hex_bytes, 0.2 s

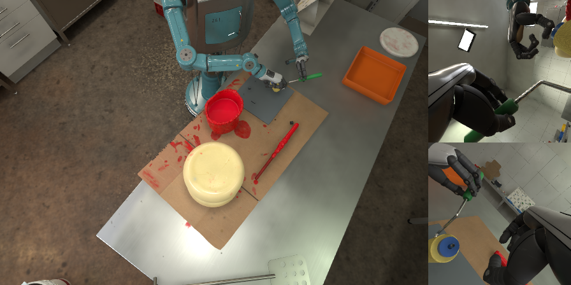R 350 1010 692, 33 94 -10, 89 -34 -31, 13, tips 17 27 106, 17 67 108, 6 43 74. L 501 1009 759, 15 26 -95, 43 85 30, 16, tips 16 -28 124, 23 -59 125, 4 -60 125. Base. Camera 1160, 3 93 36, 100 -4 0

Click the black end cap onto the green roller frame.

77286981C841742699DCA8008008008008008008008008007DC8846877416AE793FD1800800800800800800800800800800800800
